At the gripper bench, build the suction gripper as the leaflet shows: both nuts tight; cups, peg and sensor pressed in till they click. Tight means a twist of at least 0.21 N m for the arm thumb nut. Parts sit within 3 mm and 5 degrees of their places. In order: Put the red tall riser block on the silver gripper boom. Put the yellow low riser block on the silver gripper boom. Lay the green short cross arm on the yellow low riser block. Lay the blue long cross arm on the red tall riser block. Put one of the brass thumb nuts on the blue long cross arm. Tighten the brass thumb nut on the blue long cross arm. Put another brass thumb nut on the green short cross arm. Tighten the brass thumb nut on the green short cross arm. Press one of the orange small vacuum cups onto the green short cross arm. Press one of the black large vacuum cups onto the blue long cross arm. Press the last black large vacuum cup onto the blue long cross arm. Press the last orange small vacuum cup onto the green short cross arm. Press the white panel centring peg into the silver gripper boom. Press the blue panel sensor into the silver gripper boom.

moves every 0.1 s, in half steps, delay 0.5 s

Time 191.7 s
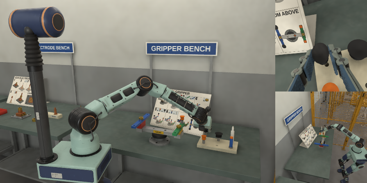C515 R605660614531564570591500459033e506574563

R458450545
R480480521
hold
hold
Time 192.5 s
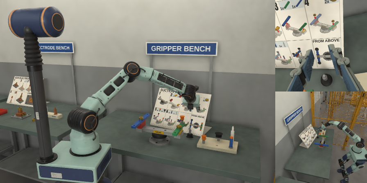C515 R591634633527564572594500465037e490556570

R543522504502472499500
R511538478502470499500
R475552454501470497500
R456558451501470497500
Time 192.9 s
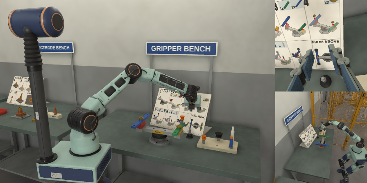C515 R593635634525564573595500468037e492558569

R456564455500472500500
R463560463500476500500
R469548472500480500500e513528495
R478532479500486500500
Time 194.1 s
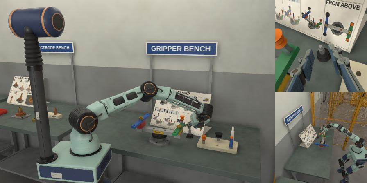C515 R586659620489564576599500514037e512581559

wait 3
R500506504
R497512508
R497520514
R497526519
R497530519
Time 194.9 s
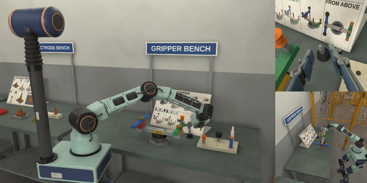C515 R586659620489564576599500514037e512581558

R495532519
R496530521
R496528521
R498522516
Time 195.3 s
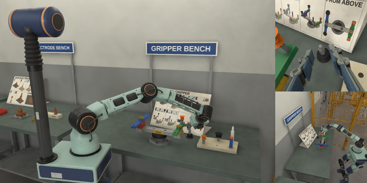C515 R586662621489564576599500514037e512583559

R497514510
R500506504
hold
hold
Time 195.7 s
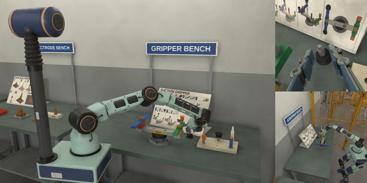C515 R585670626489564576599500514037e512588560

R499500498500500500464
hold
R500500500
hold
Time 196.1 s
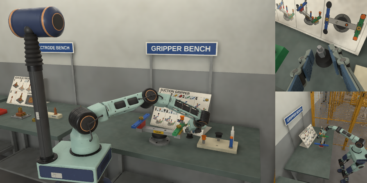C515 R584672628489564576599500514037e512590560

hold
hold
hold
hold
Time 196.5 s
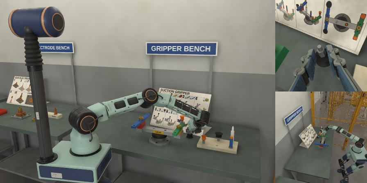C515 R584672628489564576599500514026e512590560

hold
hold
R504488494
R507476484
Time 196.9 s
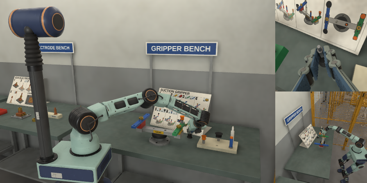C515 R584672628489564576599500514013e512590560

R509464475
R513456469
R514446471
R514438475e501474491
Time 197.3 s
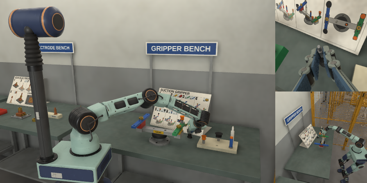C515 R584672628489564576599500514011e512590560

R510428483502494495500
R507422491503488486500
R506416493504482479500
R503414497505476474500
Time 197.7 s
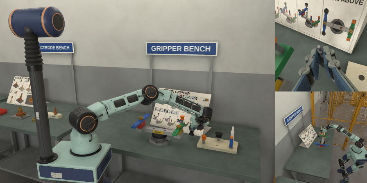C515 R586665623490564576599500514011e513585558

R499422498505474474500
R488430498504474472500
R477440501506474472500e478460509
R465450504506474472500
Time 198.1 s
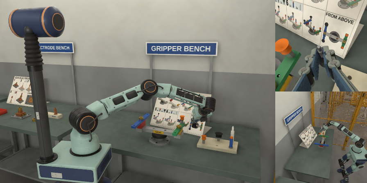C515 R589647619490564576598493520011e512578556

R453464506505474474500
R442474506505476474500
R430484509504474472500
R420492511504474472500
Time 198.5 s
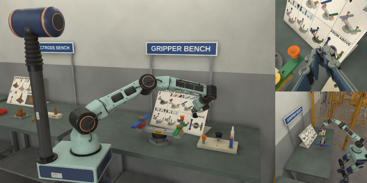C515 R588631619488564576589472537011e511570554

R416498512505474474500e439450520
R414502511505474474500
R412502512504474472500
R412500512504474472500
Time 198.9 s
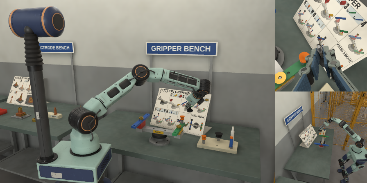C515 R577623620487563577572453551011e502558558

R412502512505472474500
R412502512505474474500e446464500
R411502510506474472500
R411500510506474472500
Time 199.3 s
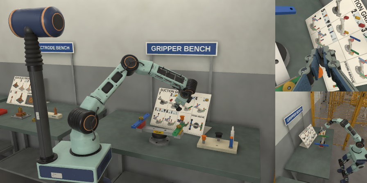C515 R561622622485562577553439559011e489546562

R414500511505474474500
R414500511505474474500
R411500510507474474500
R411500510507474474500e453472480
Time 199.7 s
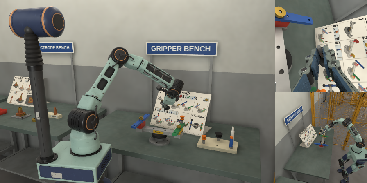C515 R539623626483562577523427564011e476536562

R414500511507474474500e455476479
R412500512507474474500e459476473
R411500510508474473500e461476468
R413500509508476473500e464478469
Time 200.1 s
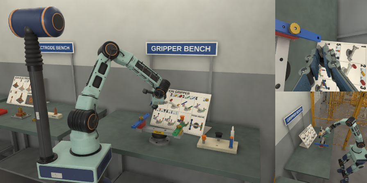C515 R520622628482562577494422562011e464528558

R414504511508476473500
R418506512507476474500
R420514511507474474500
R425520511508474473500
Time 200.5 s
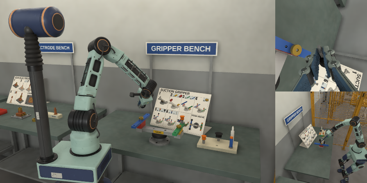C515 R503622631480561576469422555011e454522553

R430526513509474475500
R432532514509476475500
R438540517508476473500
R440546516508476473500
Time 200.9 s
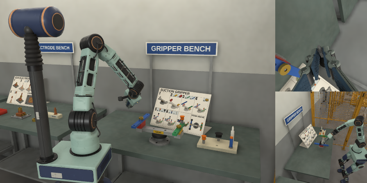C515 R482623634478561576441429540011e447517546

R446554515510476472500
R451558518510476472500
R454562519510474472500
R456564518510476472500
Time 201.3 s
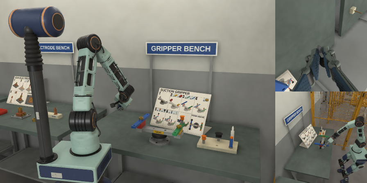C515 R467630638476560576422441522011e443517547

R461564516511476474500
R468564513510476472500
R477562512510476472500
R481560508511478474500
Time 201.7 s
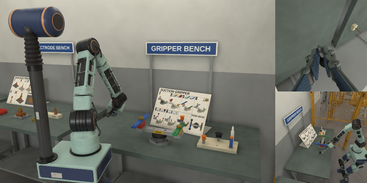C515 R455642642475560576409458502011e439522557

R489558505510480477500
R494556502509482479500
R498544501505488485500
R500530500503492492500
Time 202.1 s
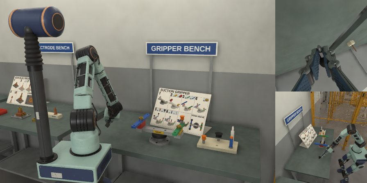C515 R447656645473559576404479482011e434533572

R500514500
R502504499
R501500497499500498500
hold
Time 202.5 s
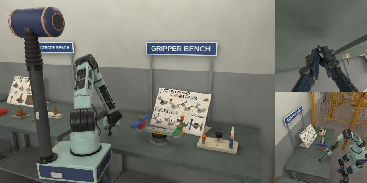C515 R445668646471559576405496468011e430546584

R500500500
hold
R500502500
R500506500
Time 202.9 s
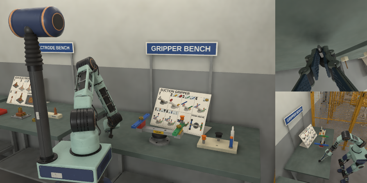C515 R445672646471558576407499464011e429550587

R500510500
R500512500
R500514500
R500512500
R500510500
R498506501500500500523
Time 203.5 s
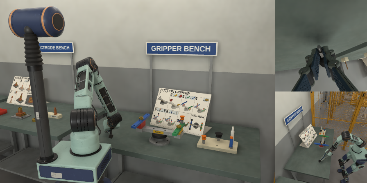C515 R445672646471559576407500464011e429550587

R498504501
hold
R500500500
hold
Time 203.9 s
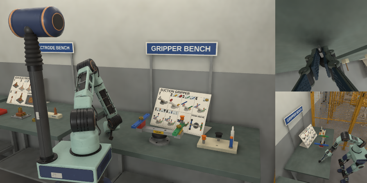C515 R445675646471559576407500464011e429553589

hold
hold
hold
R503488492
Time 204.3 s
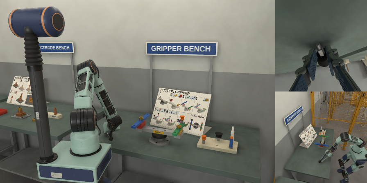C515 R445677646471559576407500464029e429554589

R507474484
R508462477500502500500
R511456474500506500534
R507460480497512499500
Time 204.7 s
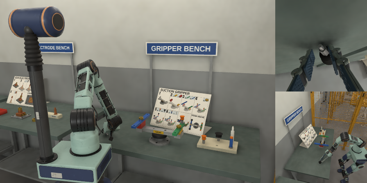C515 R445676646471559576407500464034e429554589

R503472490496520500500
R498482501496530500500e455470464
R497488508493536499500e426480465
R497490508491538499500e408490464
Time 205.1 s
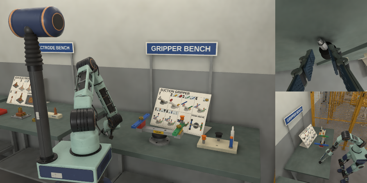C515 R446671643472559576406500465034e429549586

R497490508494538500500e404496459
R496494506494536500500e400508456
R497494508494536500500e380526454
R497490510494536500500e371540449
